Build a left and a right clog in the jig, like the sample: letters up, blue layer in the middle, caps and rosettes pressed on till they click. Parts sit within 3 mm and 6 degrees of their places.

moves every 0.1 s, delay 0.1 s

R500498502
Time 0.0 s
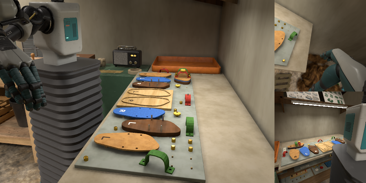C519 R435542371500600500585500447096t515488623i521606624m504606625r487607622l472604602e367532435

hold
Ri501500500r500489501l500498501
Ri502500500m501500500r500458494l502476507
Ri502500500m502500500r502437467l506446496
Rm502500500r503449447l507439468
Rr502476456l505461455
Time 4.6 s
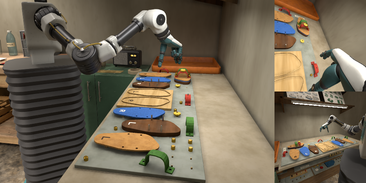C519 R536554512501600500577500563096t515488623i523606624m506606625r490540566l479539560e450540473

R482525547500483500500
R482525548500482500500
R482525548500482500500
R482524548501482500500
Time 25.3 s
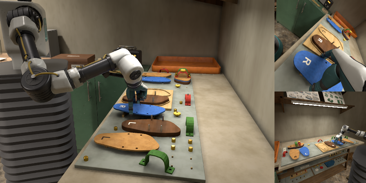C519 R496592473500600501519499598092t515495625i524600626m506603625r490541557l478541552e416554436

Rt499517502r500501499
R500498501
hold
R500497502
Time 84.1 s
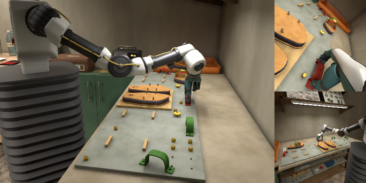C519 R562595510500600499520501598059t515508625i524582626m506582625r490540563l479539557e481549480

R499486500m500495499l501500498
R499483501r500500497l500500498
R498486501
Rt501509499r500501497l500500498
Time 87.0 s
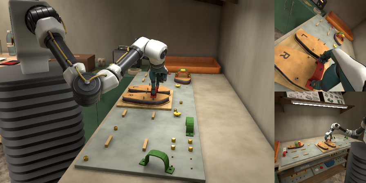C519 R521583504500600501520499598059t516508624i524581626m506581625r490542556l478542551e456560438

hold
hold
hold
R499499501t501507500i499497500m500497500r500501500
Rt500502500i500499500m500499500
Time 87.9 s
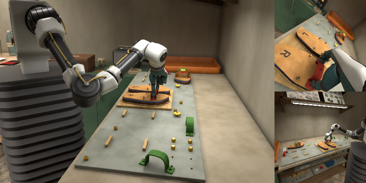C519 R521585503500600501520499598062t516506624i524583626m506583625r490542556l478542551e455561438

R499472501t499495500m500508500r500499504l500499503
R499473500r500499507l501498506
R499482501t500501500l500500503
Rt500501500r500500504l500500503
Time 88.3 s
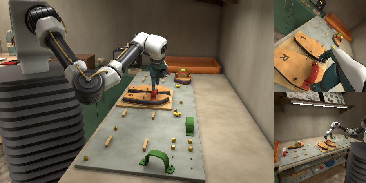C519 R520576504500600501520499598078t515500624i524593626m507592625r490541561l478540555e458557436

R499498501r500500502l500500502
Rr500500502
hold
Rl501500501 B502502504
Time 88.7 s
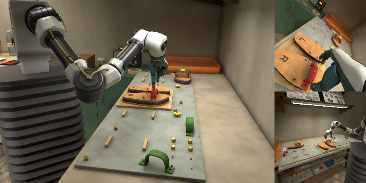C519 R521574503500600501520499598077t515501624i524593626m507592625r490540565l478540558e459556436

B509507515
B519515530
Rl500499501 B529523546
B536529558
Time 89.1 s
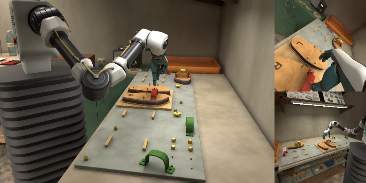C519 R523574516500600501514499599077t515501624i524593626m507592625r490540566l479540559e464556443

B541534567
B544537571
B544537572
B541535569
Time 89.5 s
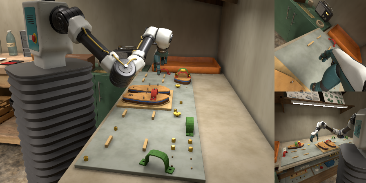C519 R529575573499600500492500600077t515501624i524593626m507592625r490540566l478539560e488556491

B536531562
B530525550
B522518536
B512510520
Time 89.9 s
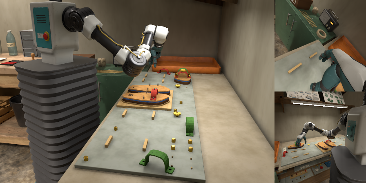C519 R525575608499600500477500597077t515501624i524593626m507592625r490540566l478539560e496555517

hold
hold
hold
hold
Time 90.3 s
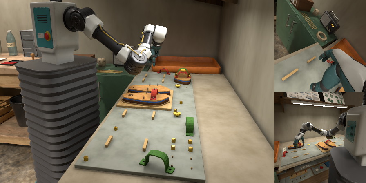C519 R524574612499600501476499597077t515501624i524593626m507592625r490540566l478539560e497554523

hold
hold
hold
hold
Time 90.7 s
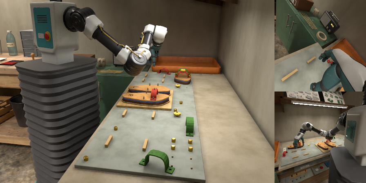C519 R524575613499600501476499597077t515501624i524593626m507592625r490540566l478539560e497556525

hold
R501499503500507500500
R503500508500513500500
R505502511500518500500
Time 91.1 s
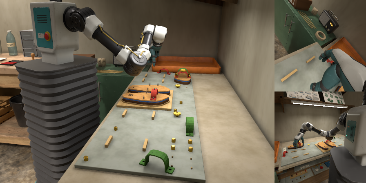C519 R524575614499600501483499599077t515501624i524593626m507592625r490540566l478539560e496557526

R506502512500520499500
R506502511500521499500
R506501511500521500500
R506502511500521500500
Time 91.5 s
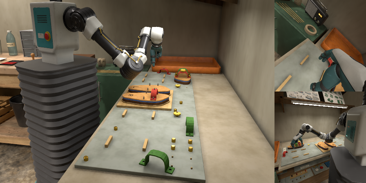C519 R527576618499600501511499599077t515501624i524593626m507592625r490540566l478539560e491565533

R506502511500521500500
R506502511500520499500
R506502511499520499500
R506502511499520499500
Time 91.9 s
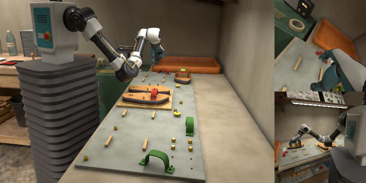C519 R530577621500600501534499594077t515501624i524593626m507592625r490540566l478539560e486570541

R506502511499521500500
R506502511500521499500
R506502511500521499500
R506502511500520499500
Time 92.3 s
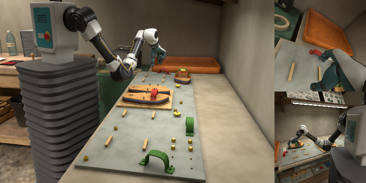C519 R533579626500600501559500581077t515501624i524593626m507592625r490540566l478539560e478575554

R506501511500520500500
R506502511499521500500
R506502510499521499500
R506502510499521499500
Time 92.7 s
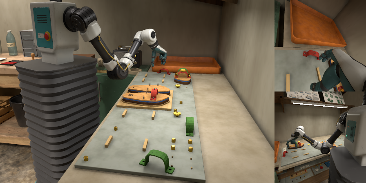C519 R536580630499600500579500561077t515501624i524593626m507592625r490540566l478539560e472576566

R506501511500520499500
R506501511500520500500
R506502511500520500500
R506502510500520499500
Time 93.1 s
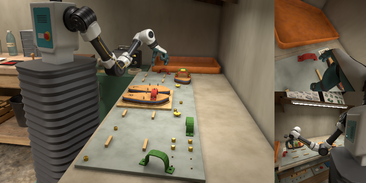C519 R539581634500600500593500537077t515501624i524593626m507592625r490540566l478539560e467574576

R506502511500521499500
R506501511500521499500
R506501510500521500500
R506502510500520500500
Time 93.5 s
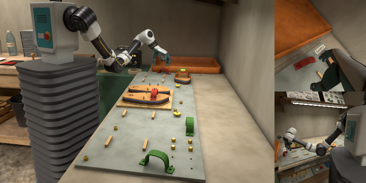C519 R542583638500600500599500510077t515501624i524593626m507592625r490540566l478539560e465571585

R506502510500520500500
R506502511499520500500
R506501511499521500500
R506501510500521500500
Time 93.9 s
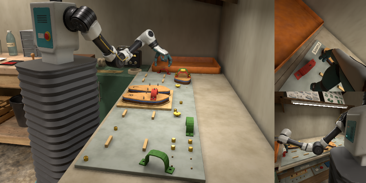C519 R545584642500600500598500483077t515501624i524593626m507592625r490540566l478539560e467565592

R506502510500520500500
R505501510500518500500
R504501509500516499500
R502500505500511499500
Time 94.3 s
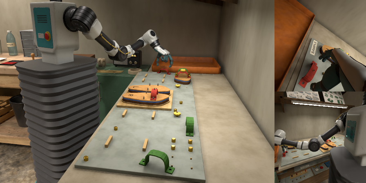C519 R548586646499600500591500458077t515501624i524593626m507592625r490540566l478539560e470556600

R500499502
hold
hold
hold
R498508499
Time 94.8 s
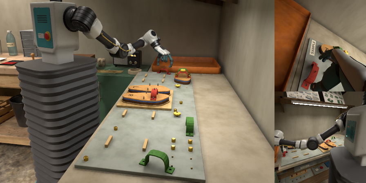C519 R548586647500600500587500451077t515501624i524593626m507592625r490540566l478539560e471552602

R497518499501501500500
R497524499
R498520500
R498512500
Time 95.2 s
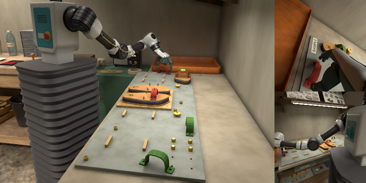C519 R548593647500600500587500451077t515501624i524593626m507592625r490540566l478539560e471554601

R498504499500500500500
hold
R499498499
hold
hold
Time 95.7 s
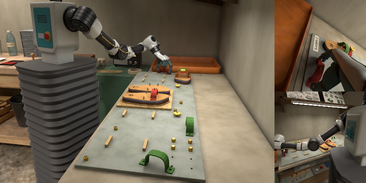C519 R548595647500600500587500451077t515501624i524593626m507592625r490540566l478539560e470554601

Rt500506500i500497500m500495500
hold
Rt500506500i500496500m500495500
Rt500505500i500496500m500495500
Rt500505500m500495500
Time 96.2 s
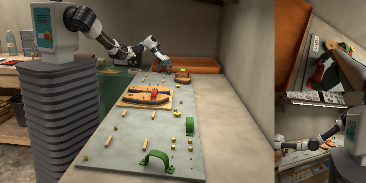C519 R548595647500600500587500451067t515507624i524589626m506587625r490540566l478539560e471554601

Rt500505500i500496500m500495500
Rt499500500i500496500m500499500
Rt500499500i500496500
Ri500496500
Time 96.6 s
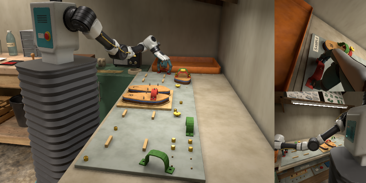C519 R548595647500600500587500451061t515509624i524585626m506584626r490540566l478539560e471554601

Ri500501500
Rt500506500i500499500m500498500l501500499
Rt500511500i500498500m500496499r500500497l501500497
R499494500i500496500m500495499
R499488500i500495500m500494499r500500497l501500497
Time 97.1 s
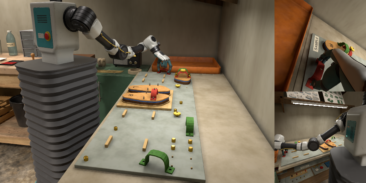C519 R548595647500600500587500451060t515510624i524584626m506584625r490540565l479539559e471554601

R499477500r500500497l501501497
R498467500
R498459500r500500497l500500498
R498455500r500500497l500500498
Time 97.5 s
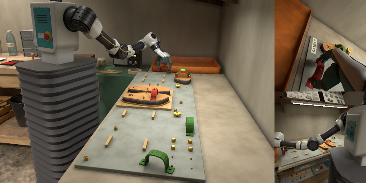C519 R548589647500600500587500451059t515510625i524584626m507583625r490540561l479540555e471553602

R499459499
R499468499
R499480499r500501498l500501498
hold
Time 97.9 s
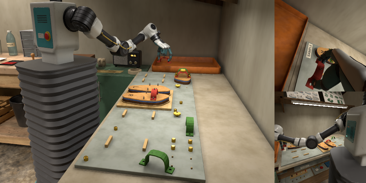C519 R548574647500600500587500451059t515510625i524584626m507583625r490540558l479540553e472549604

hold
Rr499501499l500501499
hold
hold
Rr500502499l500501500 B496497495
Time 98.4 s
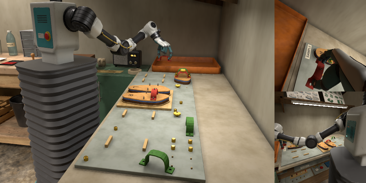C519 R548572647500600500587500451059t515510625i524584626m507583625r490542556l478541551e473548604

B490492487
B482487477
B475482468
B468478460
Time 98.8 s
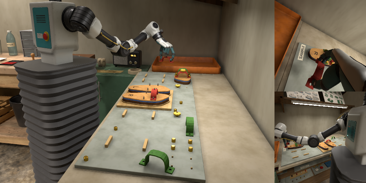C519 R552572634500600500585500447059t515510625i524583626m507583625r490543556l478542551e474549597

B464474455
B460472449
B457471446
B456470445
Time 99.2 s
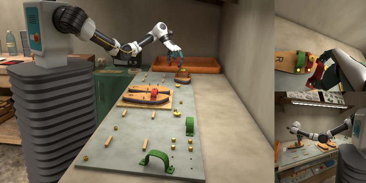C519 R559572586500600500575500434059t515510625i524583626m507583625r490543556l478542551e477548559

B456470446
B459472448
B462474452
B467477458
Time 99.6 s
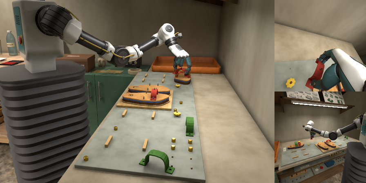C519 R559572545500600501565500424059t515510625i524583626m507583625r490543556l478542551e475548534

B473481465
B480486474
B487490484
B495496493
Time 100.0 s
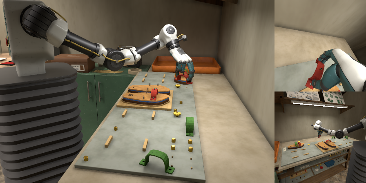C519 R556572515500600501558500418059t515510625i524583626m507583625r490543556l478542551e470548509

hold
hold
hold
hold
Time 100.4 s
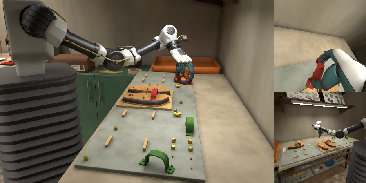C519 R556572516500600500558500418059t515510625i524583626m507583625r490543556l478542551e470548509

hold
hold
hold
R499498502
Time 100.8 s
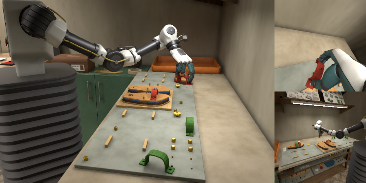C519 R556572515500600500558500418059t515510625i524583626m507583625r490543556l478542551e470548508

hold
hold
R495499502500493500500
R492500503500486500500t501509500m500495500
